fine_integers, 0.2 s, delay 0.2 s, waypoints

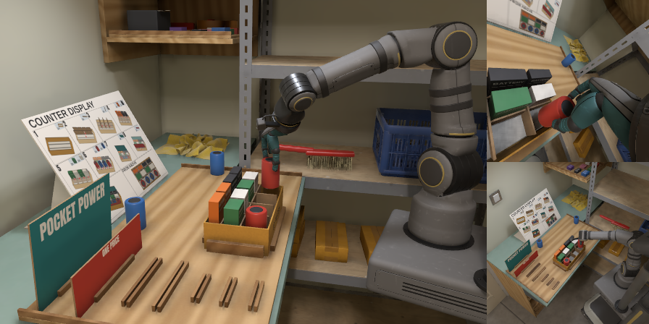R 445 95 140, 0 0 -100, 73 -68 0, 26, tips 12 12 105, 13 64 105, 6 37 53. Base. Camera 48 958 461, 46 -83 -32, -88 -48 1
44519,9469,14024,-28826,-12471,22,2627,1206,1163,10460,1292,6390,10530,569,3710,5309,0,0,0

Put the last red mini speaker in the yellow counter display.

44519,9469,11524,-28869,-12437,-88,1236,1265,2330,10269,1395,5223,10342,567,3712,5299,-42,-24,-1
